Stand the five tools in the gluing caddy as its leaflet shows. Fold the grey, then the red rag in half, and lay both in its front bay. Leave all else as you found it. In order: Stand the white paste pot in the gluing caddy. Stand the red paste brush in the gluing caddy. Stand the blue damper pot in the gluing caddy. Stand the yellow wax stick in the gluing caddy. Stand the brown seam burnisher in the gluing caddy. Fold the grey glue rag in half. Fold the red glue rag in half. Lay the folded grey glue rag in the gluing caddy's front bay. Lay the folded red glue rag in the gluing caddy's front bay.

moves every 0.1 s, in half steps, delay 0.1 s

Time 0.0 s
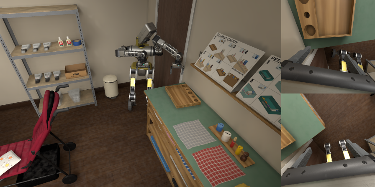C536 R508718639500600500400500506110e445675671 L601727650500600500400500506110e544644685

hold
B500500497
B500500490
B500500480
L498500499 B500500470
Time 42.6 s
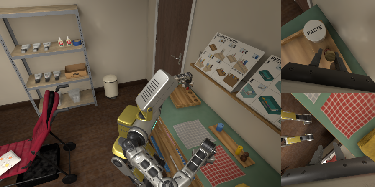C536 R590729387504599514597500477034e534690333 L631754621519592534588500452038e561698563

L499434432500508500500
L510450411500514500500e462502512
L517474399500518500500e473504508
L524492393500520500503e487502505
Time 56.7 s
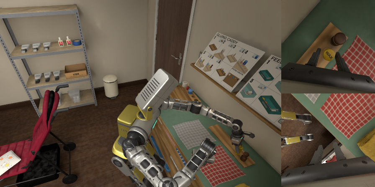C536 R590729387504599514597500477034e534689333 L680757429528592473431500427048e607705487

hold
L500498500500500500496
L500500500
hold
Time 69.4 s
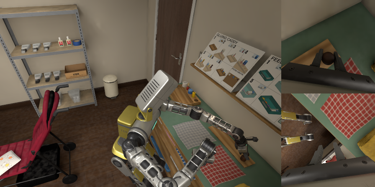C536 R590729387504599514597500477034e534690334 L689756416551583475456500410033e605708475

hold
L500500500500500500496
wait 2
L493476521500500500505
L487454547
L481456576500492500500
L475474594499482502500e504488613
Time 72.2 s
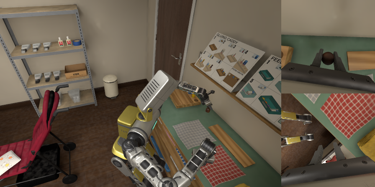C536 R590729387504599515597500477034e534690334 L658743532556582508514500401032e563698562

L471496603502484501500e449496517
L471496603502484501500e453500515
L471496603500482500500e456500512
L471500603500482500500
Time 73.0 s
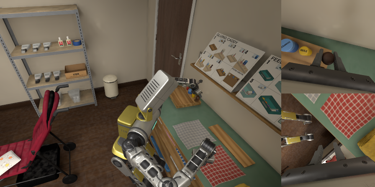C536 R590729387504599514597500477034e534690334 L647743572553583520535500406032e545696567

hold
hold
L500508500
L500516500
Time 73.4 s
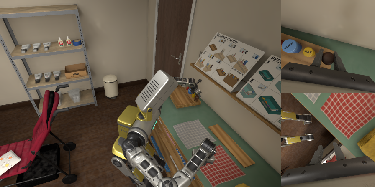C536 R590729387504599514597500477034e534690334 L646745576553582520536500407032e545696567

L500518500
L500516500
L498520499
L500524500
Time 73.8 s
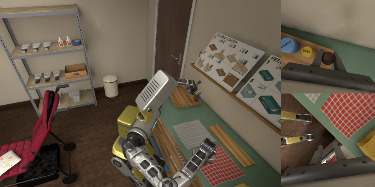C536 R590729387504599514597500477034e534690334 L646748576553582520536500407032e545696567

L500526500
L501526498
L501516498
L500506500
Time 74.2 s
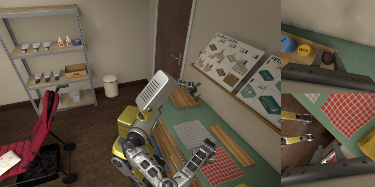C536 R590729387504599514597500477034e534690334 L646754576553582520536500407032e546696567

hold
hold
L500500500500500500514
hold
hold
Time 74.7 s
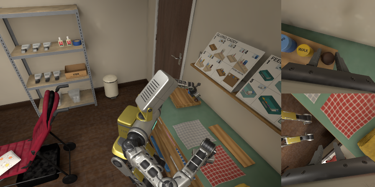C536 R590729387504599514597500477034e534690334 L646754576553582520536500407044e546696567

hold
L496496498
R503502497 L482472492
R504506495500502500500 L466446483
R505508493 L457434469500502500500e450498505
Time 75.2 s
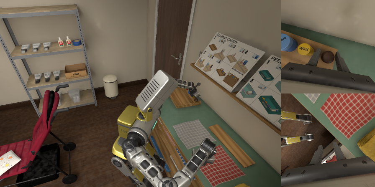C536 R590729387504599514597500477034e534690334 L644752575553582520535500406046e544695567

R508508492498502499500 L457438453501506503500
R508508492497502501500 L468458443504518506500
R507508494 L477480436508530508497
R507508494500504500500 L487496427509536508500
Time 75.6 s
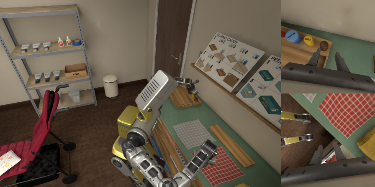C536 R591731385504599513597500475034e534691334 L636740566553583518530502404046e535694568

R507506494 L490504422509536510500
R505506493498502499500 L494508417507534509500
R507508494497502501500 L491508418507534509500e520504500
R506508496 L491508418508536508500e522506499
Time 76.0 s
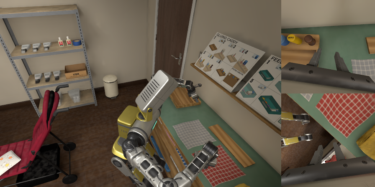C536 R593732384504599513596500474034e534691334 L633740550551586510503510401043e537693568

R507508494500502500500 L493506419508536508500e529504497
R505508493500504500500 L492506416507534509500e536508498
R508510492 L491508418509534510500e541506496
R507512494498502499500 L491508420509534508500
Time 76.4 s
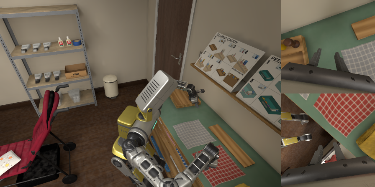C536 R594734383504599512596500472034e535692334 L631741532547588502477515404043e543695567

R507512494497502501500 L491508418508534508497
R505512493 L491506418507536509500
R508512492500502500500 L491508420507536509500
R508512492500504500500 L491508420508534508500
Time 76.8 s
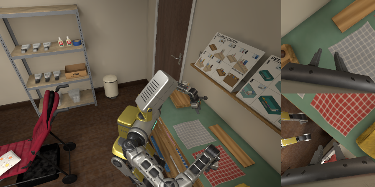C536 R595736382503599511595500470034e535693334 L629743516542591497455518413040e554696565

R507512494498504499500 L491508420508534508500
R507512494 L491506420509534510500
R507512494499502502500 L491506420509534510500
R507512494499502502500 L491508420508536508500
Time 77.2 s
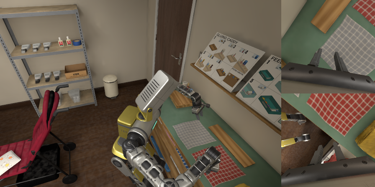C536 R597739380504599510595500468034e535694334 L627744496533594492430519431040e568699560

R505512493498502499500 L491508420508536508497
R505512493498502499500 L490506422508534508500e565508449
R505512493 L491506420508534508500e562506446
R504512495500502500500 L490506422507534509500e561504439
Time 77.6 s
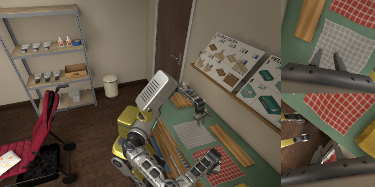C536 R598742379503600509594500467034e536695335 L625746479525596491413518454037e582702550

R503512497 L490508422509534510500e557506437
R503510499 L490506422508534508500e553506431
R503510499 L490506422508536508500e548508427
R501512498 L490506422508536508500
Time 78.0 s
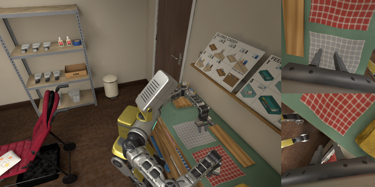C536 R599744378503600509594500466034e536697335 L622747462516598491403514479037e595703536

R501510498 L490506422508534508497
R501510498 L490508422508534508500
R503510497 L490506422507534509500
R503512497 L491506424509534510500
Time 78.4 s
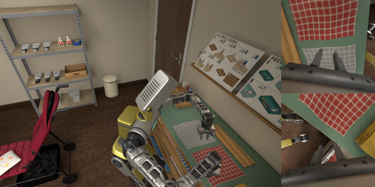C536 R599747378504600509594500466034e536697335 L620749445508599494401508506034e603704518

R501512498 L492506427508534508500
R501510498 L492506438507528505500
R501510498 L494504454503520503500
L498500475501510503500
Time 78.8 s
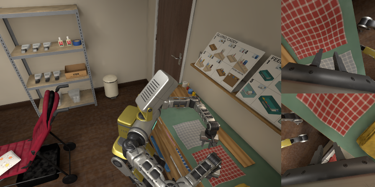C536 R600749377503600509594500466034e536699335 L618750429501600499405501530034e607705501

L501500494
hold
hold
hold
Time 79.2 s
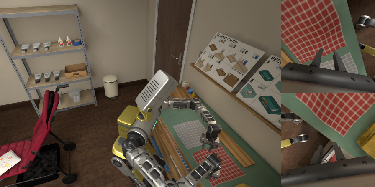C536 R600750377503600509594500466034e536699335 L618750426500600500406500534034e607705497

B500500506
B500500518
B500500531
R501500503 B500500543
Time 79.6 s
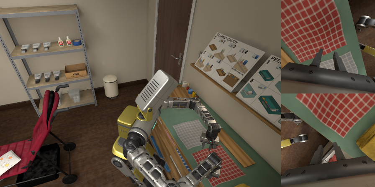C536 R601750379503600509595500468034e539699336 L618750429500600500405500532034e606705500

R501500503 L499500502 B500500553
R501500503 B500500562
L501500503 B500500569
B499500574
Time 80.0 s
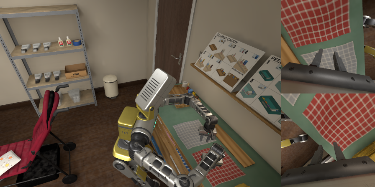C536 R609750393502600510598500480034e556699343 L620750445500600500402500519034e597705516

B500500576
R499500502 B500500576
B500500574
B500500569
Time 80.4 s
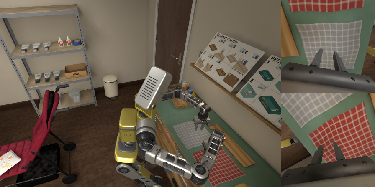C536 R620750423499600510600500505034e578699359 L617750475500600500400500494034e579705536

B500500563
R501500498 B500500555
R501500498 B500500545
B500500533
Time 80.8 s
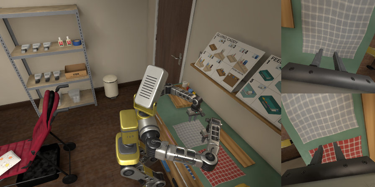C536 R622750447498600509597500525034e593699376 L609750497500600500403500475034e560705550

R501500498 L501500498 B500500521
R501500498
R501500498 L502500496
hold
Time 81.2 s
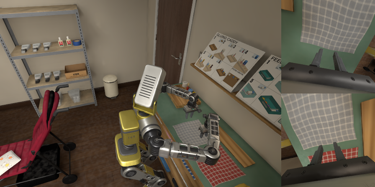C536 R622750455497600509595500531034e598699382 L605750505500600500405500468034e553705554

hold
hold
R499524502 L499524502
R499548502 L497548501
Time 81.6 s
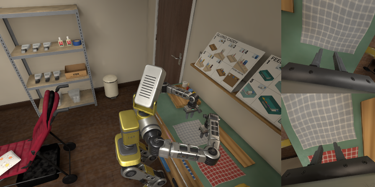C536 R622750455497600509595500531034e598699382 L606750504500600500405500468034e554705553

R497562501 L497562501
R499560502 L499560502
R497554501500498500500 L499554502
R500546500 L500546500
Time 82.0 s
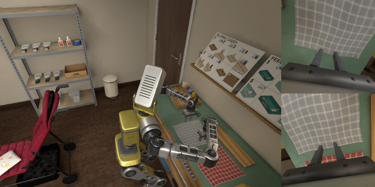C536 R622760455497600509595500531034e598705382 L605760505500600500405500468034e552711554

R500530500 L500528500
R500514500 L501514498
R500504500 L500506500
R500506500500500500490 L500504500500500500490
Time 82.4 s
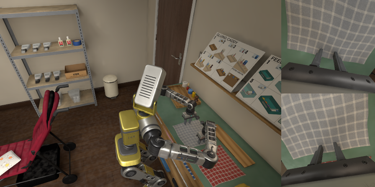C536 R622768455497600509595500532034e598708383 L605769505500600500405500468034e552714553

L498504499
R498506499500500500490 L498504499500500500490
R496506498500500500490 L494504498500500500490
R494506498500500500490 L492504499500500500490
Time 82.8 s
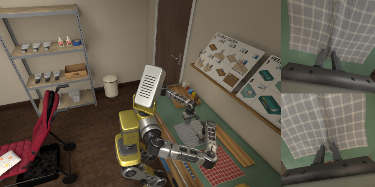C536 R622768455497600509595500532023e598708383 L605769505500600500405500468023e552714553

R491506496499500502493 L490504498499500502493
R489504495499500502494 L490504498499500502494
R489502495 L488502497
R489500495500502500495 L488500497500500500495
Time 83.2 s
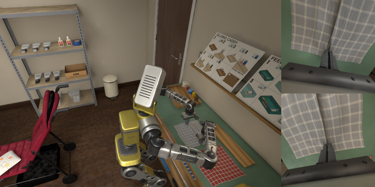C536 R621768455497600509595500532004e597708382 L604769504500600500405500468003e551714554

R491498496 L490498498
R494498498
L498498499
hold
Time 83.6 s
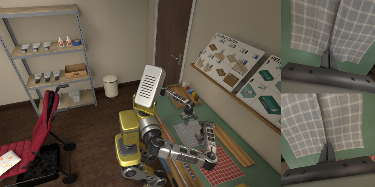C536 R618768454497600509595500531002e597708380 L602768504501600500405501469002e551714555

hold
R493472501e502478496 L493470501
R486440503 L486440503
R480420502 L480420502
R477416503 L477416503e498456510
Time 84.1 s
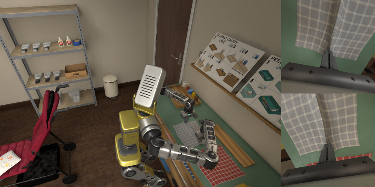C536 R617762454498600509595499531002e597704380 L600762504501600500405501469002e550711556

R467416506499498502500 L467416506
R456422507 L454422506499498502500
R440438509 L438440508
R427454513 L425456512e462462534
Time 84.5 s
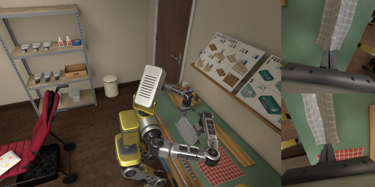C536 R610744455497600509595500532002e598697380 L593744505501600500405501468002e548703560

R418470515 L417470512e452462536
R411478514 L412478513
R411484514500498500500 L409484514
R414484513 L411484514
